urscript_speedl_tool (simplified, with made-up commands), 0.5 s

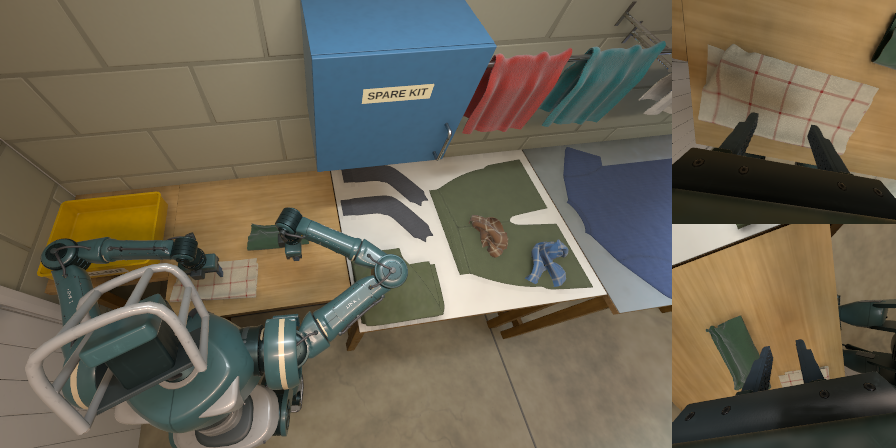R -112 926 410, 0 100 0, 10 0 -100, 33. L -415 1001 355, -2 100 0, 99 2 14, 70. Base. Camera 1080, 2 87 49, 100 -2 0

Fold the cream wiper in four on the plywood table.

right: speedl(in_tool([0.000, 0.000, 0.000, 0.00, 0.00, 0.00]), a=5)
right: rq_move(178)
left: speedl(in_tool([0.003, -0.003, 0.068, -0.02, 0.00, 0.05]), a=5)
left: rq_move(93)
set_base([0.000, 0.000, 0.000])
